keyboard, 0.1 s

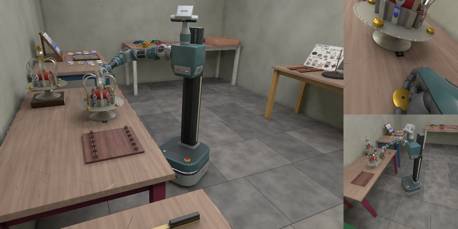R -445 582 1482, 29 96 -6, -27 2 -96, 23, tips 16 21 106, 17 73 107, 6 44 70, -9 40 62, -21 39 56. Base. Camera 1308, 1 40 92, 100 -3 0

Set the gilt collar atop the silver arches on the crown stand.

> r6 x15 thumb 1 -2 1 index 0 1 1 middle 0 0 -2 ring 0 0 -3 little 0 0 -2
